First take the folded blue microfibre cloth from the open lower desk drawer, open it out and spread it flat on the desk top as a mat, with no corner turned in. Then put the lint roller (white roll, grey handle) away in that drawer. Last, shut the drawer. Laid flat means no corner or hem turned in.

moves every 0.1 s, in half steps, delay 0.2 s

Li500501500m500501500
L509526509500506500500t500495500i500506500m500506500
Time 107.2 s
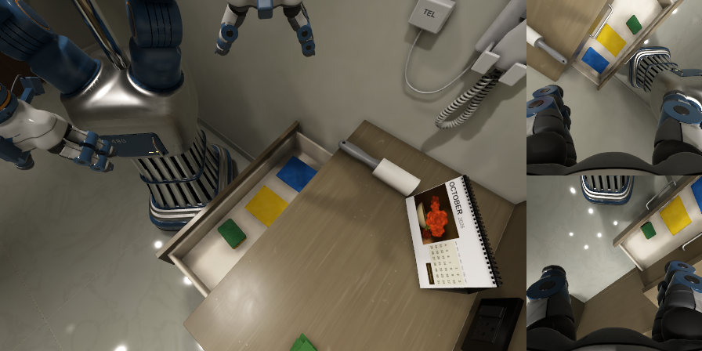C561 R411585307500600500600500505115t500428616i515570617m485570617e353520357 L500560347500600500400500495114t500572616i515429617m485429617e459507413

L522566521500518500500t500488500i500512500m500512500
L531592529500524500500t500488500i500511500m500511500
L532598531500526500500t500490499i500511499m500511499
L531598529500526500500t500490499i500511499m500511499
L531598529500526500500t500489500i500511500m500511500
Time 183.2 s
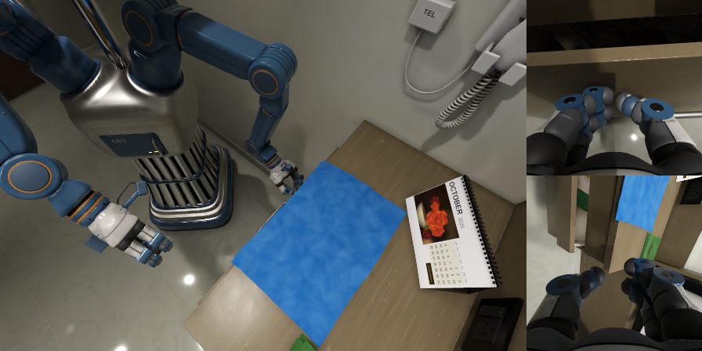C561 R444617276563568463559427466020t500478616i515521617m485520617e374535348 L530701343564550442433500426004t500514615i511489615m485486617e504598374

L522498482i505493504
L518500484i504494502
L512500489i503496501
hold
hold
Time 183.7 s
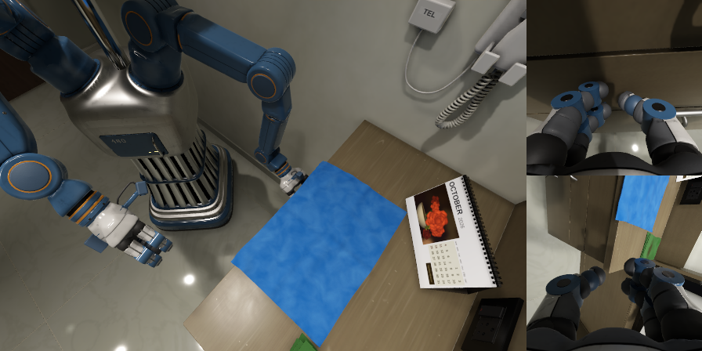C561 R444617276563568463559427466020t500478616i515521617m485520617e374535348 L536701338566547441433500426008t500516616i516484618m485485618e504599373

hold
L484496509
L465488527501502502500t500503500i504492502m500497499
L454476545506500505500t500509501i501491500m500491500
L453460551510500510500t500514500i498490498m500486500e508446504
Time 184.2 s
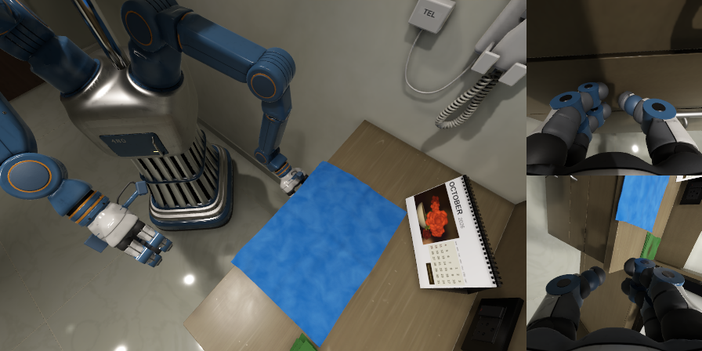C561 R444617276563568463559427466020t500478616i515521617m485520617e374535348 L534701339565547441433500426010t500516616i517482619m485485618e504597374

Re501500502 L458442552516500518500t500513500i497491498m500486500e506408501
L461426552522500524500
L461416552524500527500t500505500
L461416552525500529500
L461418552525500529500
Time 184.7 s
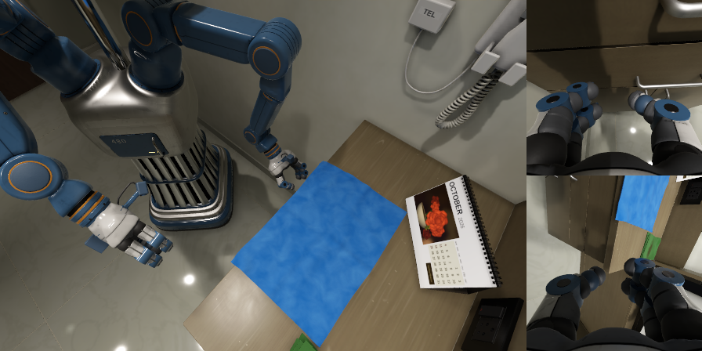C561 R444617276563568463559427466020t500478616i515521617m485520617e375535348 L522683354556566450433500426037t500531616i515471617m485471617e505571376

L464424550523500525500
L476452532514500517500
L490482514
L500498503
hold
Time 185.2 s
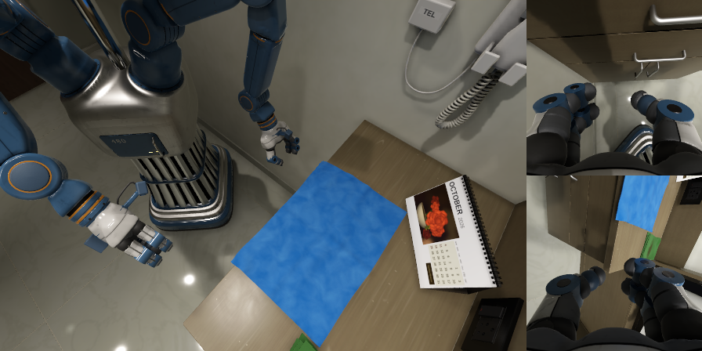C561 R444617276563568463559427466020t500478616i515521617m485520617e375535348 L515668363543582461433500426040t500532616i515470617m485469617e498547382

hold
hold
hold
hold
hold
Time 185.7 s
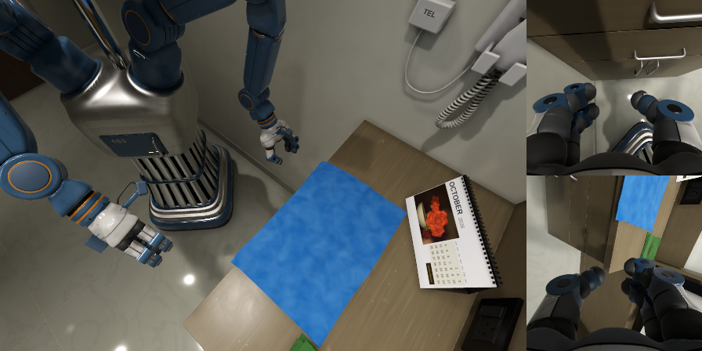C561 R444617276563568463559427466020t500478616i515521617m485520617e375535348 L515668364543582462433500426040t500532616i515470617m485469617e498547382

hold
hold
hold
hold
hold
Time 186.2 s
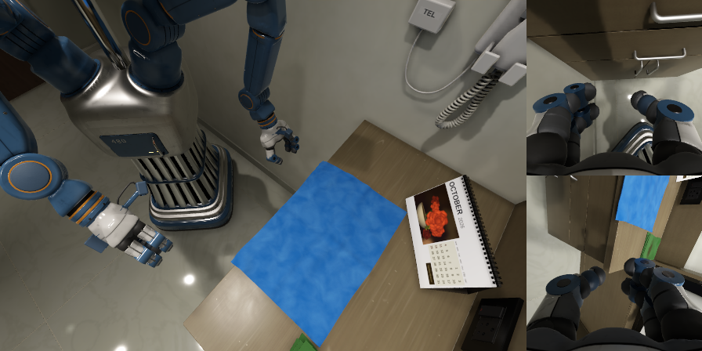C561 R444617276563568463559427466020t500478616i515521617m485520617e375535348 L515668364543582462433500426040t500532616i515470617m485469617e498547382

hold
hold
hold
hold
hold
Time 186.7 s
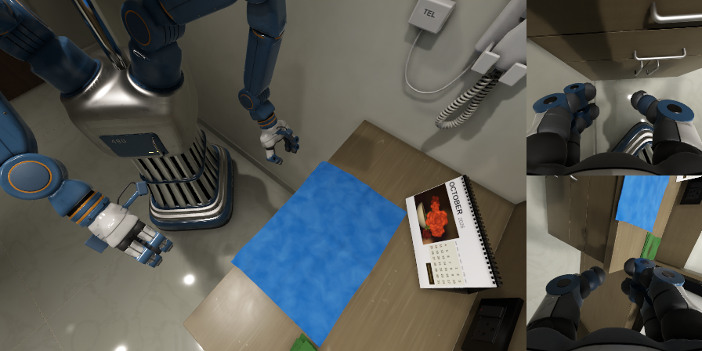C561 R444617276563568463559427466020t500478616i515521617m485520617e375535348 L515668364543582462433500426040t500532616i515470617m485469617e498547382

done
